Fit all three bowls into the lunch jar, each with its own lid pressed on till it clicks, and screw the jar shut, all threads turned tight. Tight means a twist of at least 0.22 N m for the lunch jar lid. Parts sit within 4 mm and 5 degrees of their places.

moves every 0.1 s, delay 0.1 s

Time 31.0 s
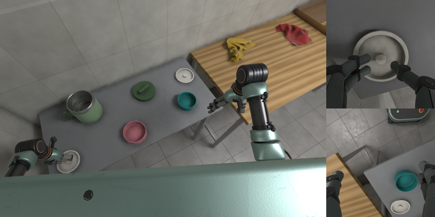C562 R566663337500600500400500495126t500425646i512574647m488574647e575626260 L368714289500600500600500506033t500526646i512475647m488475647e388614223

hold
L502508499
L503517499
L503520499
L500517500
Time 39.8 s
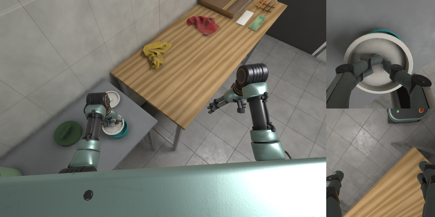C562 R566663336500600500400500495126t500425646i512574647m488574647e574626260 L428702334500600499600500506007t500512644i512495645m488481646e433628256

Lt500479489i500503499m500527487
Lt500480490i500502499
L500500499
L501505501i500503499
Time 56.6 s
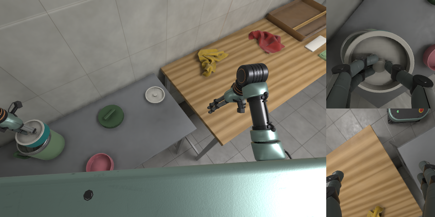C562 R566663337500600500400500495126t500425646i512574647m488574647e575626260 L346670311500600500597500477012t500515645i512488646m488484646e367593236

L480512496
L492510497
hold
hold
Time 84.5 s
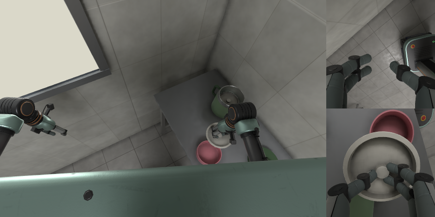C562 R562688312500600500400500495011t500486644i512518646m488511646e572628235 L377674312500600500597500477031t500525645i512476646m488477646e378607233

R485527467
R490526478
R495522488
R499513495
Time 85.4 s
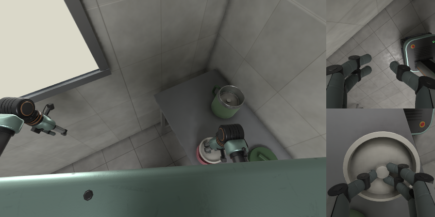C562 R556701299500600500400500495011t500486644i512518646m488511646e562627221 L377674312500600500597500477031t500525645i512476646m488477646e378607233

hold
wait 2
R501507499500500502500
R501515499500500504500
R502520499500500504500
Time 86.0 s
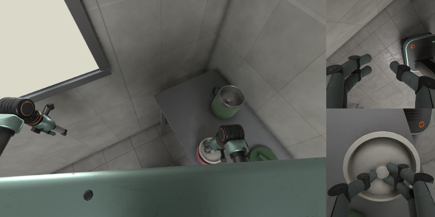C562 R556703299498600500400498495011t500486644i512518646m488511646e563627222 L377674312500600500597500477031t500525645i512476646m488477646e378607233

R501520499
R501514499
R500509499
R500505499
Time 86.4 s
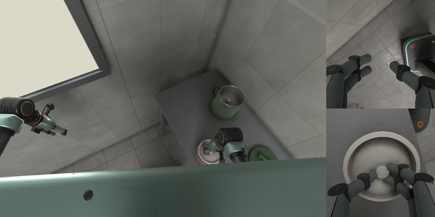C562 R556710299496600499400495495011t500486644i512518646m488511646e564627224 L377674312500600500597500477031t500525645i512476646m488477646e378607233

R500505499
R501505499
R501505499
R501504499
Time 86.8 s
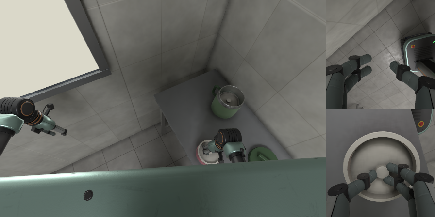C562 R556713299496600500400496495011t500486644i512518646m488511646e563628224 L377674312500600500597500477031t500525645i512476646m488477646e378607233

R501504499
R501504499
R500504499
Rt500522489i500480492m500483493
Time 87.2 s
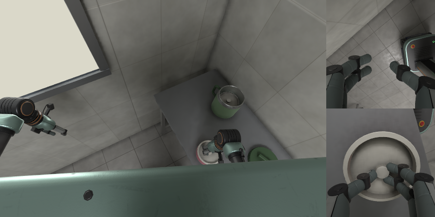C562 R556714299496600500400496495011t500486644i512518646m488511646e563628225 L377674312500600500597500477031t500525645i512476646m488477646e378607233

Rt500525487i500477490m500481491
Rt500528485i500475489m500479490
Rt500529483i500474488m500478489
hold
R500505499500500499500
R500508498500500498500
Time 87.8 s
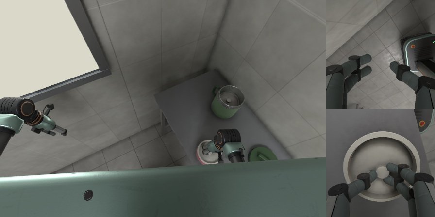C562 R556714300496600500400496495011t500486644i512518646m488511646e563628225 L377674312500600500597500477031t500525645i512476646m488477646e378607233

R500510498500500497500
R501512498500500497500
R501513499
R501514499
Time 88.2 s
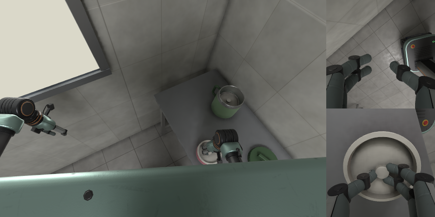C562 R557715300499600501400499495011t500486644i512517645m488511645e562628226 L377675312500600500597500477031t500525645i512476646m488477646e379607234

hold
hold
R502510499
R502504499
R502493500
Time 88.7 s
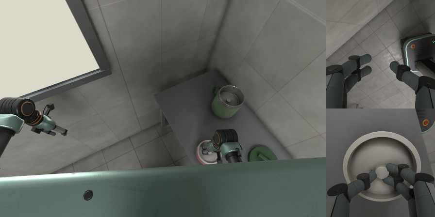C562 R557715300499600501400499495011t500486644i512517645m488511645e562628227 L377675312500600500597500477031t500525645i512476646m488477646e379607234

R503479503500500499500
R505464511t500526486i500476490m500479490
R508456517t500521490i500480493m500484493
R511454525m500483492
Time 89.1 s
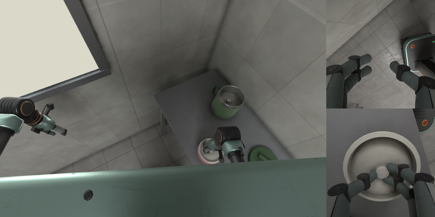C562 R557707301500600500400500495011t500486643i512517646m488511646e562628224 L377674311500600500597500477031t500525645i512476646m488477646e378607232

R514455531t500524488i500477491m500481491
R516457536t500527485i500475489m500479489
R517460537t500529484i500474488m500478489
R518464539
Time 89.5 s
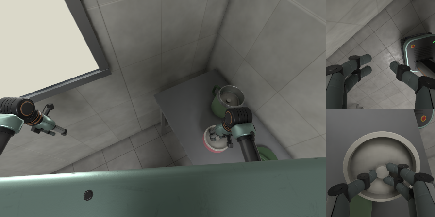C562 R562689314500600500400500495011t500486644i512517646m488511646e570628234 L377674312500600500597500477031t500525645i512476646m488477646e378607233

R520467541
R522472544
R523476546
R524481548
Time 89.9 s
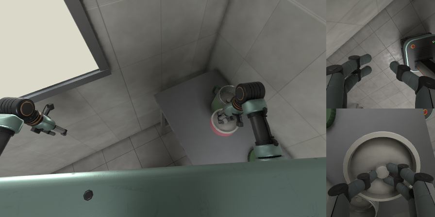C562 R570675331500600500400500495011t500486644i512517646m488511646e578626252 L377674312500600500597500477031t500525645i512476646m488477646e378607232

R524486548
R525491548
R526493549
R524498545
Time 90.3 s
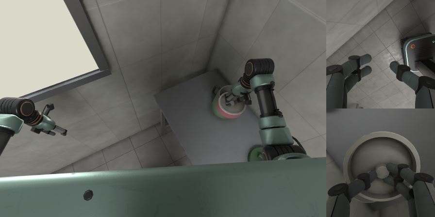C562 R580669351500600500400500495011t500486644i512517646m488511646e581620272 L377674311500600500597500477031t500525645i512476646m488477646e378607232

R522502541
R516509530
R510513519
R505510507
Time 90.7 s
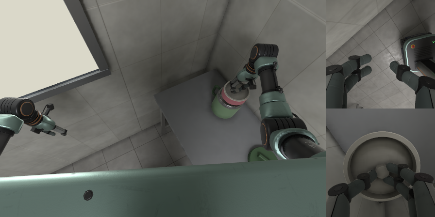C562 R589671368500600500400500495011t500486644i512517646m488511646e579611289 L377674311500600500597500477031t500525645i512476646m488477646e377607232

hold
hold
hold
R500499499
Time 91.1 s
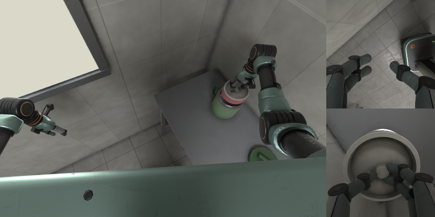C562 R590673370500600500400500495011t500486644i512517646m488511646e578610291 L377674311500600500597500477031t500525645i512476646m488477646e377607232

R500500500
R500503500500500502500
R500507500500500504500
R500511499
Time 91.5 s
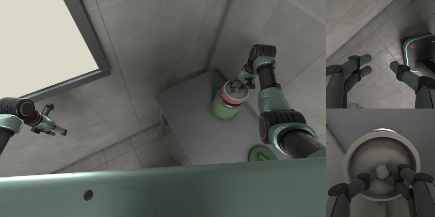C562 R590674370499600500400499495011t500486644i512517646m488511646e578610292 L377674311500600500597500477031t500525645i512476646m488477646e377607232

R500514499
R500517498t500528484i500473487
R500519499
R500519499
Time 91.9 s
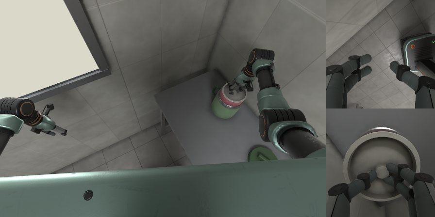C562 R590680371497600500400497495011t500486644i512517646m488511646e577609293 L377674311500600500597500477031t500525645i512476646m488477646e377607232

R500517499
R500515499
R501511499
R501506498
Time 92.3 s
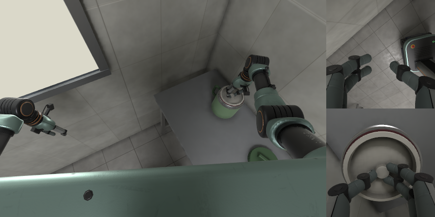C562 R590688371497600500400497495011t500486644i512517646m488511646e576607296 L377674311500600500597500477031t500525645i512476646m488477646e377607232

hold
hold
hold
R500501498t500522489i500479491m500483492 L510499500
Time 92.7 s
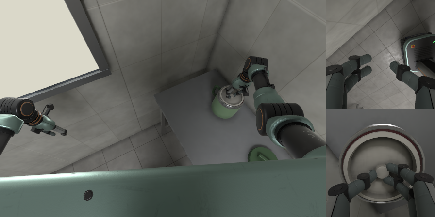C562 R590689371497600500400497495011t500486644i512517646m488511646e576607297 L377674311500600500597500477031t500525645i512476646m488477646e378607232

R500500498t500508497i500493498m500494498 L521499500
R500499498500500501500t500499500i500501500m500501500 L531499501
Rt500498500i500502500m500502500 L537498501
R501499498t500497500i500503500m500503500 L542499502
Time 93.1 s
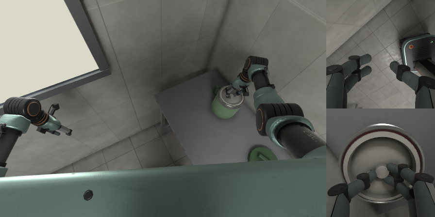C562 R590689371496600500400496495013t500485644i512518646m488512646e576607296 L384674312500600500597500477031t500525645i512476646m488477646e382611232

R500498498t500496500i500504500m500504500 L545499502
R500494498t500491501i500507500m500512500 L545499502
R499490497t500491501i500505500m500512500 L543498501
R497485493t500494501i500502500m500508500 L537499501
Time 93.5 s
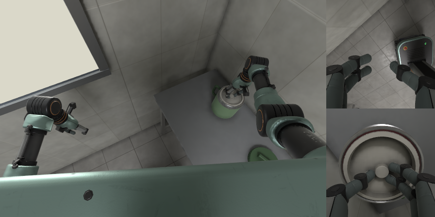C562 R590689371496600500400496495022t500480644i512523647m488517646e576607296 L401674313500600500597500477031t500525645i512476646m488477646e398622233

R493482486500500499500 L529499500
R487482475 L516499500
R481483466500500499500
R478485460500500499500
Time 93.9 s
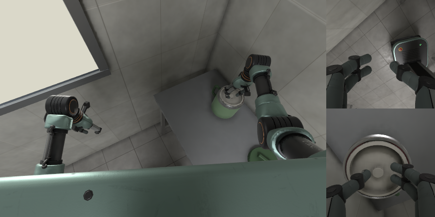C562 R587682365497600500400497495033t500474645i512525647m488525646e577614286 L413674313500600500597500477031t500525645i512476646m488477646e412628234

R475486455500500499500
R475488455499500499500
R475490455499500499500
R478492461500500499500
